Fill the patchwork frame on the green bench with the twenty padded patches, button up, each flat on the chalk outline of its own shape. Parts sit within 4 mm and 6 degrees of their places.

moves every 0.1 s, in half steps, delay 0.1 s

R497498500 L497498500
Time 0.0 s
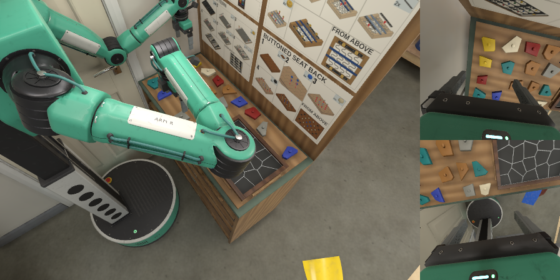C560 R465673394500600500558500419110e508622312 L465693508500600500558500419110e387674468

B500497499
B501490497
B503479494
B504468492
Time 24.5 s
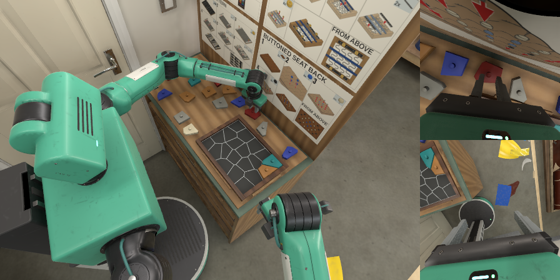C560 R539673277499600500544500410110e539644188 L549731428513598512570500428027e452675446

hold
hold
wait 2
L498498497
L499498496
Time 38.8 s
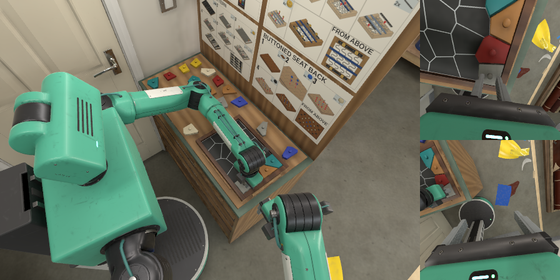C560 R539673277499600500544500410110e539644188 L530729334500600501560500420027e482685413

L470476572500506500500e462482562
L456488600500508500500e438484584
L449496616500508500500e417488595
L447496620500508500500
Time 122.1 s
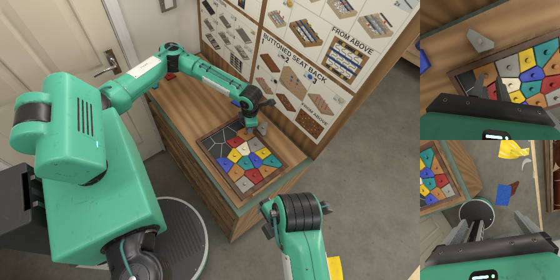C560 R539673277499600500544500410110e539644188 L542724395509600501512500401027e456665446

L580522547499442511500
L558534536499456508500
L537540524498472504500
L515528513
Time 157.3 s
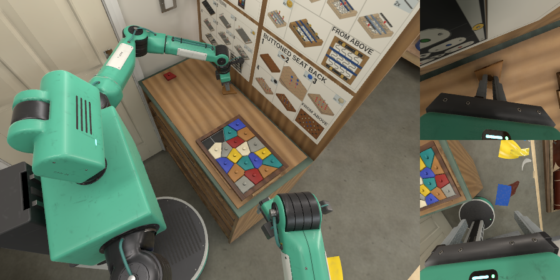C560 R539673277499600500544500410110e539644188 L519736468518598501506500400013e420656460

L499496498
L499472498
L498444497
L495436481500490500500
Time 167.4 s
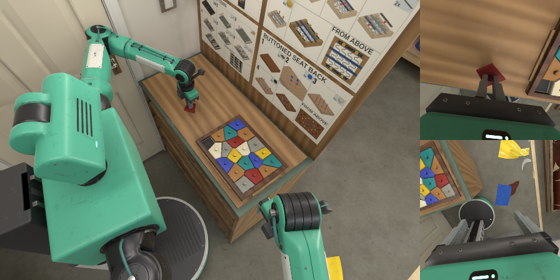C560 R539673277499600500544500410110e539645188 L473723425500600501554501416012e387654460

L551500389499544498500
L551500389499544498500
L549504393500542500500
L546510403500538500500e622518478
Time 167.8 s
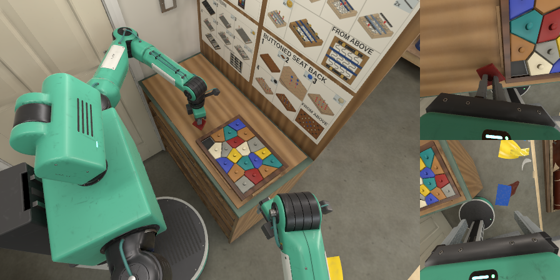C560 R539673277499600500544500410110e539645188 L484723402500600500524500403012e413658461

L535514427500530500500e592514479
L520514451499520498500e558512483
L507510477e525506493
Le508504497
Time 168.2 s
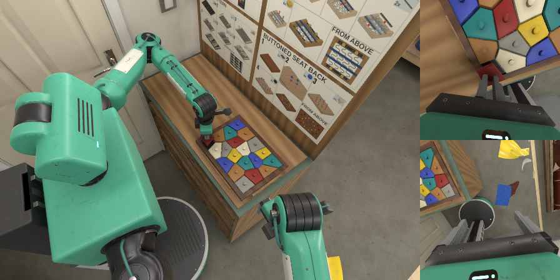C560 R539673277499600500544500410110e539644188 L492726385500600501502501400012e432662457

L498498501
hold
hold
hold
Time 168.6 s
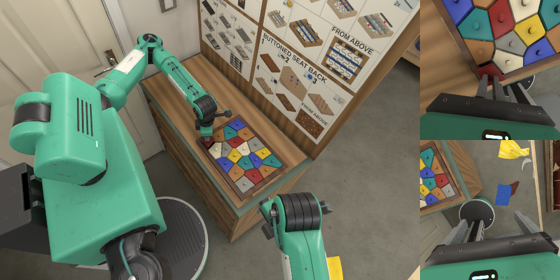C560 R539673277499600500544500410110e539644188 L492726385500600500501500400012e433662456

L498498501
hold
L498498501
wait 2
L497510500500502500500
L497524500
L499532498
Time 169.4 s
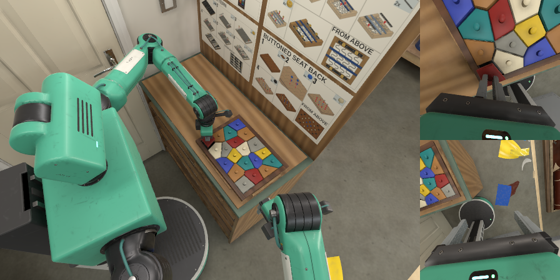C560 R539673277499600500544500410110e539644188 L492727385500600500501500400012e433662456

L499532498
L497524500
L496514501500500500515
L496506501
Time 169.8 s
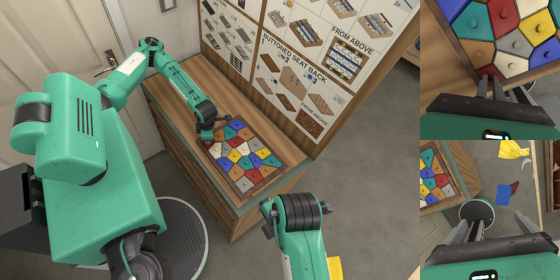C560 R539673277499600500544500410110e539644188 L492733385500600500500500400012e433666456

hold
hold
L500494500
L500474500
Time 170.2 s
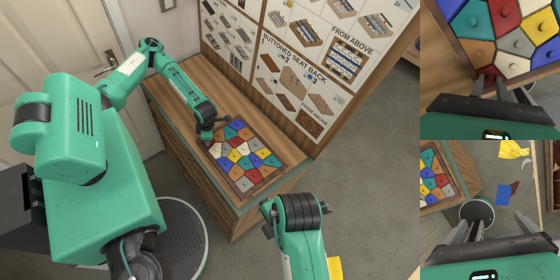C560 R539673277499600500544500410110e539644188 L492734385500600500500500400027e433666456

L497448500
L498426504500500500503e501462504
L499412511500500500520e495454507
L501408537e473450514
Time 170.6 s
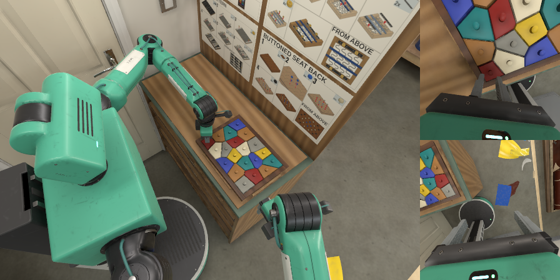C560 R539673277499600500544500410110e539644188 L492725385500600500500500400030e433661457

L502414564500500500528
L503422589
L506430605500500500533
L505442608
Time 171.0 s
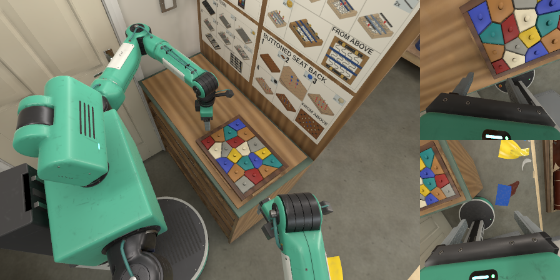C560 R539673277499600500544500410110e540645188 L493706398500600500500500400076e423652460

L505454600500500500514
L503468576e467484503
L501480547
L499490521
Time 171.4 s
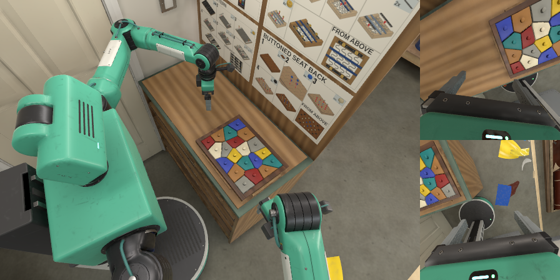C560 R539673277499600500544500410110e539645188 L495696418500600499500499400110e412648461

L499496506
hold
hold
hold
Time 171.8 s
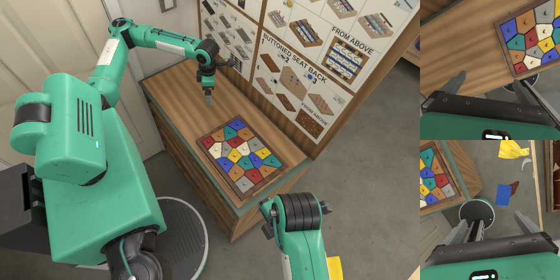C560 R539673277499600500544500410110e539645188 L495695421500600500500500400110e410648461

hold
hold
L498498497
hold
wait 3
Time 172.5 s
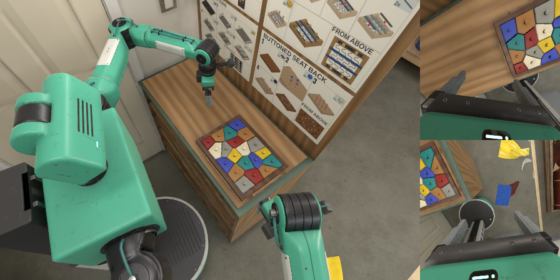C560 R539673277499600500544500410110e539645188 L495695421500600500501500400110e411648461

hold
hold
hold
hold
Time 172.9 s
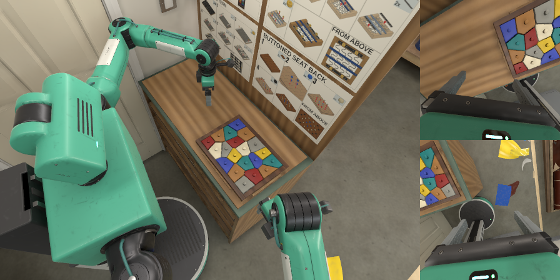C560 R539673277499600500544500410110e539645188 L495695421500600500500500400110e411648461

hold
hold
hold
hold
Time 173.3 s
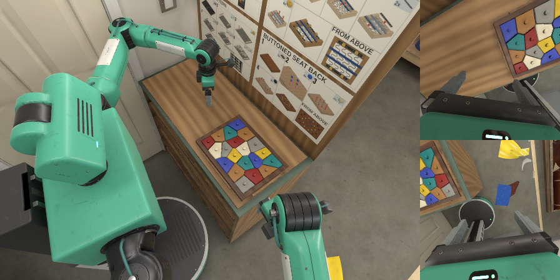C560 R539673277499600500544500410110e539645188 L495695421500600500500500400110e411648461

done
